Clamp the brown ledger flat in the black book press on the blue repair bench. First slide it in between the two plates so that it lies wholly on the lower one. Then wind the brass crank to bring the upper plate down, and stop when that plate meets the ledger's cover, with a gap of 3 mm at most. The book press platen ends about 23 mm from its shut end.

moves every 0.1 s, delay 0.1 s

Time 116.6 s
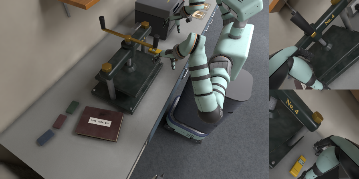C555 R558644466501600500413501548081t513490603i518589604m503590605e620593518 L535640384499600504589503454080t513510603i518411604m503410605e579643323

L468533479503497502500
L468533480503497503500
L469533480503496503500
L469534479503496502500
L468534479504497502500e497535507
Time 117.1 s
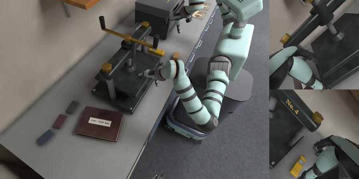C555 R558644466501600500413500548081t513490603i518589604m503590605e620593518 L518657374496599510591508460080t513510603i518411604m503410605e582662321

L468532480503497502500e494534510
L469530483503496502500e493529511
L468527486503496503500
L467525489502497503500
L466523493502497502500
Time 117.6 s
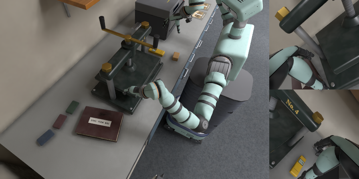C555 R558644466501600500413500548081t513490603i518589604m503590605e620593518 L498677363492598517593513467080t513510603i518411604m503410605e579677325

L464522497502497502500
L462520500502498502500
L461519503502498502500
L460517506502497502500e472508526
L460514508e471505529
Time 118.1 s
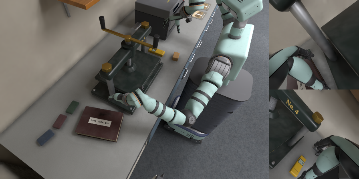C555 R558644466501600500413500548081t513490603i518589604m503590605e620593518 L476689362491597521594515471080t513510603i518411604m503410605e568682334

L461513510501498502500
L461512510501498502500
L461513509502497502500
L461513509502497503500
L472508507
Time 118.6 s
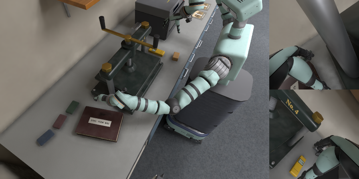C555 R558644466501600500413500548081t513490603i518589604m503590605e620593518 L454698367489596524595518475080t513510603i518411604m503410605e552681351

L489502504
hold
hold
hold
hold
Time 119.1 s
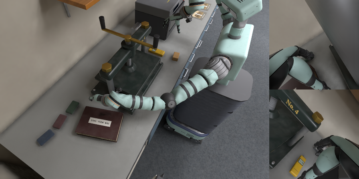C555 R558644466501600500413500548081t513490603i518589604m503590605e620593518 L448700368487596524595519476080t513510603i518411604m503410605e547678357

hold
L503496501
L503495501
hold
hold
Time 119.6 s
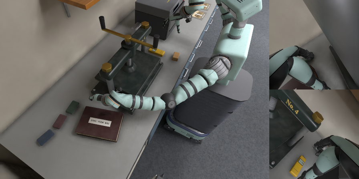C555 R558644466501600500413501548081t513490603i518589604m503590605e620593518 L448700369486596524595519476080t513510603i518411604m503410605e547679357

hold
L502511501
L502524501
L502528501
L501525499499500500500
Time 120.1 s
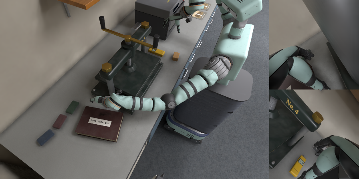C555 R558644466501600500413501548081t513490603i518589604m503590605e620593518 L448705369487596524595519476080t513510603i518411604m503410605e548681358

L500516494
L500505488500499500500
L500499481500495500500
L500498475499490500500
L501498472499488501500
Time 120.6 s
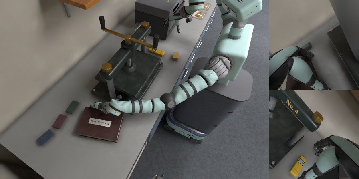C555 R558644466501600500413501548081t513490603i518589604m503590605e620593518 L447713364486596523596519478080t513510603i518411604m505410605e547681359

L502498470499487501500
L501498469499486500500
L501498470500486500500m497503501
L501498470500486500500
R502499501 L502498469499486500500m496504501
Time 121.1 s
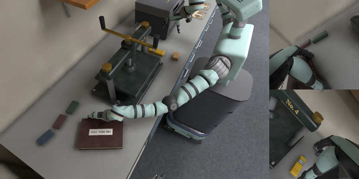C555 R558644466501600500413501548081t513490603i518589604m503590605e620593518 L447713347481596518598519503080t513510603i518411604m506408605e549680354

L504499469499486500500
L506499468499485500500m495504501
L509499468500485500500
L511499468500485499500m495505501
L514499467499484499500m495505501
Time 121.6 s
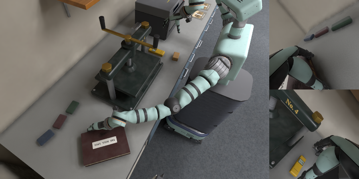C555 R558644467501600500413501548081t513490603i518589604m503590605e620593518 L449713330477597512594519528080t513510603i518411604m504409605e552679350

L516499467499483500500
L517499467500483500500
L517499467500483499500m496505501
L518499467500483499500
L520500467500483500500
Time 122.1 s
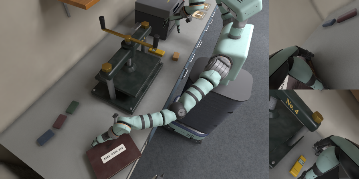C555 R558644466501600500413501548081t513490603i518589604m503590605e620593518 L455713313475597504584519551080t513510603i518411604m503410605e557679343

L522500466499484499500m497504500
L524499467499484499500
L522500473500486499500
L518498481500490500500
L512494489500494500500m498502501
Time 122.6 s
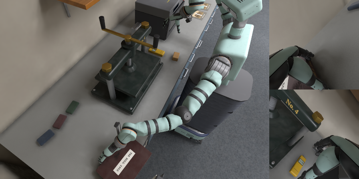C555 R558644466501600500413501548081t513490603i518589604m503590605e620593518 L466713295476597496566519573080t513510603i518411604m502412605e563679337

L506487496m499502501
L502473501502498500500m500500501
L501463503505497502500m502500500
L510469499512494507500t500499500i500501500m502499499
L521479494520491511500t500498501i500502501m502500499
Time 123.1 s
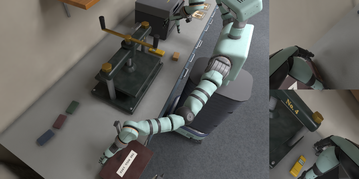C555 R558644466501600500413501548081t513490603i518589604m503590605e620593518 L468702294473596500560517578080t513510603i518411604m502413606e564675335

R502498499 L527488490524490513500t500495502i500504501m501500500
L528492488525489513500t500498501i500502501m501501500
L529494488526488513500
L530494489527488514500t500499500i500501500m500502500
L530494490526488513500t500496501i500503501m500501500
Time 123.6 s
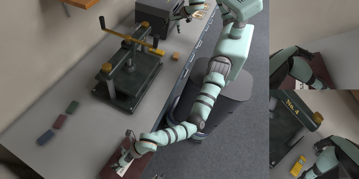C555 R558644466501600500413501549081t513490603i518589604m503590605e620593518 L480697290450581531543493590080t513507604i518414605m503414605e577681328

L530496490526488512500t500498500i500501500m500502500
L530499489527487511500t500496501i500501500m500501500
L529500489527487510500t500491501i500506501m500503500
L529502490527488508500t499499500i500500499
R501499501 L530504491527488507500t499500499i500497498m500503500
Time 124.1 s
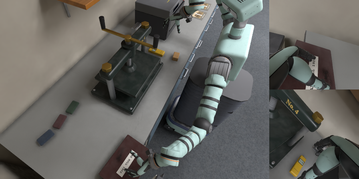C555 R558644466501600500413501548081t513490603i518589604m503590605e620593518 L496694283423542548526451583068t513500606i517422607m503417605e589691327

L530505491527488506500i500495498
L530506490527488506500t500500499i500496498m500502500
L530507490528488505500i500496498m500502500
L530508491528488504500t500499500i500496498m500502500
L526511493527488504500t500493501i500496499m500502500
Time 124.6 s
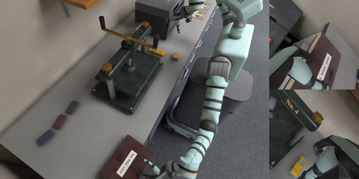C555 R558644466501600500413501548081t513490603i518589604m503590605e620593518 L512698278409508541517416552068t513501604i517421607m503420605e600697328

L522515495526489504500t500499500i501494498
L515519497524490502500i501497498e505510507
L509522499522491501500i500498499e500509508
L503526501521492500500i500498499e497508508
L501528502520492499500i500497498
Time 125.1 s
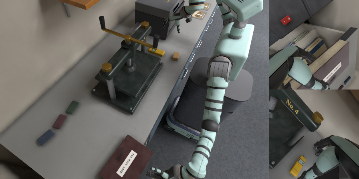C555 R558644466501600500413501548081t513490603i518589604m503590605e620593518 L520706275403489523515402516066t513499604i518420607m503421605e606703331

L500517502512495499500i500496498
L501504502t500498500i500493498m500501500
Lt500491501i500497500m500503500
Lt500501500i500497498m500500499
Lt500502500m500499500
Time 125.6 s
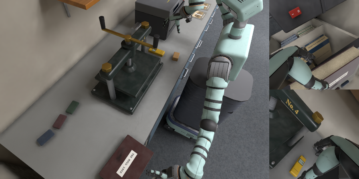C555 R558644466501600500413501548081t513490603i518589604m503590605e620593518 L520715275402486513514401498063t513496605i517418606m503423605e605705333

Li500501499e512492491
Lt500501500i501500500e525483483
L502498500500500501500t500501500i500503500e527477480
Le523473480
Le518470481
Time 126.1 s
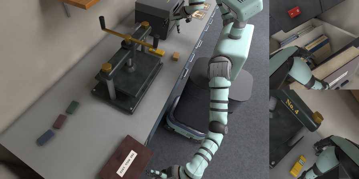C555 R558644466501600500413501548081t513490603i518589604m503590605e620593518 L520715275402486513514401498066t512499605i518420605m503421605e613699327

Le513469483
Le508472486
hold
hold
L500498501i500501500
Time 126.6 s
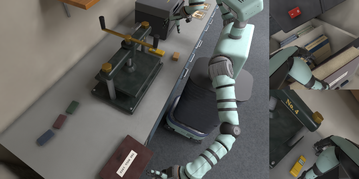C555 R558644466501600500413501548081t513490603i518589604m503590605e620593518 L520715275402486513514401498066t512500605i517421605m503421605e620686320

L492497502t500498500i500502500m500501500
L483496503t501493501i500505501m500503500
L480496503t500499500i500501500m500501500
L480497504t500493500i500505500m500503500
L481498504t500502499i500500499
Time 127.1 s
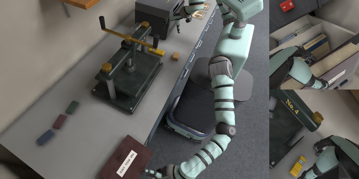C555 R558644466501600500413501548081t513490603i518589604m503590605e620593518 L512714276402486513514401498060t513496605i517425606m503423605e615685319

L483498503t500497500i500502500
L483497503t501488499i500508500m500507499
L484498503t500498500i500502500m500501500
L491497502t500502500i500499500m500501500
hold
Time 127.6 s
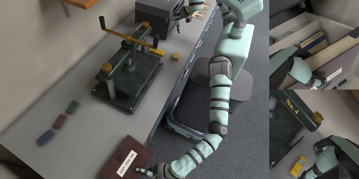C555 R558644466501600500413501548081t513490603i518589604m503590605e620593518 L502714277402486513514401498048t513489605i517430605m503428605e605685320

Lm500499500
Lt500498500i500503500m500503500
Lt500491500i500509500m500508500
Lt500489500i500511500m500512500
Lt500490500i500512500m500512500
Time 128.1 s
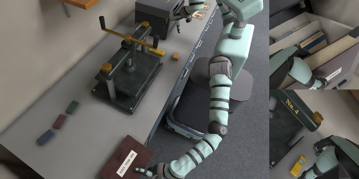C555 R558644466501600500413501548081t513490603i518589604m503590605e620593518 L502714277402486513514401498046t513490605i517432606m503431605e605685320

Lt500490500i500498500m500499500
L501496501t500499499i500502499m500501499
Lt501487497i500510498m500505498
Lt502477492i500521495m500512497
L501497501t503472490i499524494m500514496
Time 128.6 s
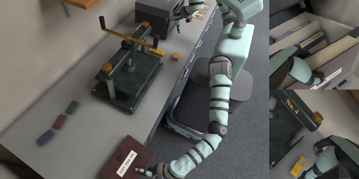C555 R558644466501600500413500548081t513490603i518589604m503590605e620593518 L502714277402486513514401498037t513483604i518433605m503433605e605685320

L501494501
L502489501500500501500t503471489i499525493m501515496
L502481501500500502500
L502475501501500503500
L502472503501500504500
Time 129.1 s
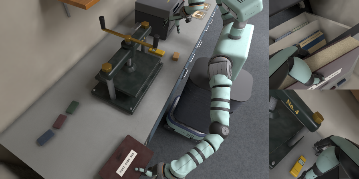C555 R557644466501600500413501548081t513490603i518589604m503590605e620593518 L502710277402486513514401499035t511482604i517435605m504434605e606683319

L503473505501500504500
L506479510501498503500
L510486517501497502500t509470489i499523494
L513492524501497502500e527492497
L515494529501496502500
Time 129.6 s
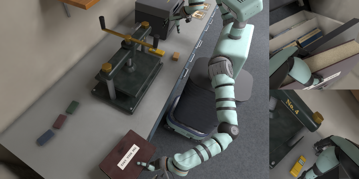C555 R557644466501600500413501548081t513490603i518589604m503590605e620593518 L505701283402483510517402499035t509482604i518436605m504434605e614678317

L515495528501496502500
L513496525501497502500
L510497520501498501500
L508496515501499501500
L506496510t509470489m499515497
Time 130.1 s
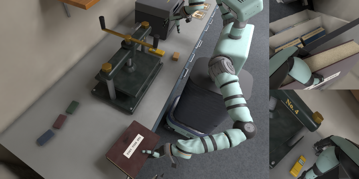C555 R558644466501600500413501548081t513490603i518589604m503590605e620593518 L511700295402482503518402500035t510482604i517435605m504434605e626668315

L504496507500499501500
hold
L502496502501500502500
hold
L501496501
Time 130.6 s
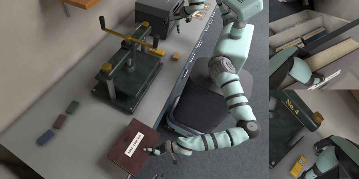C555 R558644466501600500413501548081t513490603i518589604m503590605e620593518 L512700297402482502519402500035t512482604i517435605m503434605e628663314

hold
L501496501501500502500
R503497501
R503495501
R503493501e502493496 Le498499499
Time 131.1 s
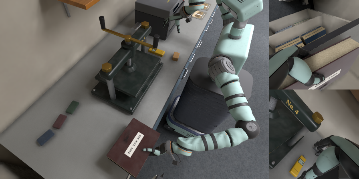C555 R558644466501600500413501548081t513490603i518589604m503590605e620593518 L511700297402481502519402500035t513482604i517435605m503434605e628665314

R503490501e503488494 L502497502e498498499
R503488500e503486494 Le499501500
R503487500500500501500e503486495 Le498503500
R502484501e503484495 Le498502500
R502483502e503483494 Le498502501
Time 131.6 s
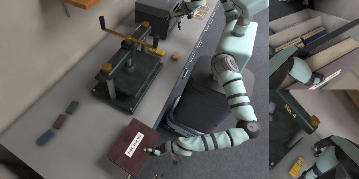C555 R558638466500600500412500548081t513490603i518589604m503590605e622587516 L512701297402481502519402500035t513482604i517435605m503434605e627663314

R502481502e503481494 Le498502502
R502480501e503480494 Le498503503
R503479501e503479494 Le498504504
R503479501e503479494 Le498505505
R502478501e503478494 Le498504506
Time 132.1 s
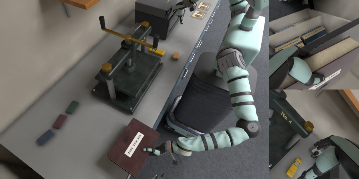C555 R558627466500600500413500548081t513490603i518589604m503590605e625576514 L512701297402481502519402500035t513482604i517435605m503434605e627662314

R502478502e503478494 Le498505508
R502478502e502479494 Le498505509
R502478501e502480494 Le497505510
R502479501e502480494 Le497504511
R502481502e501480495 L501495501e496503512
